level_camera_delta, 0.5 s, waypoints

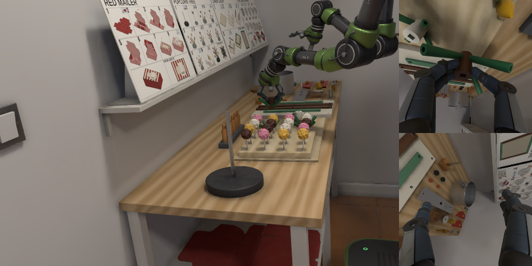R 486 199 1962, -44 52 73, -26 -86 44, 126, tips 0 -75 146, 12 74 147, -12 74 147. L 280 384 1679, 9 89 45, -98 1 20, 20, tips 0 17 143, 12 -19 146, -12 -21 146. Base. Camera 507, -4 29 96, 99 12 0

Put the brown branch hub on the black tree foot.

R500500500i500500500m500500500 L434437327500452498485t500479491i500520493m500522492
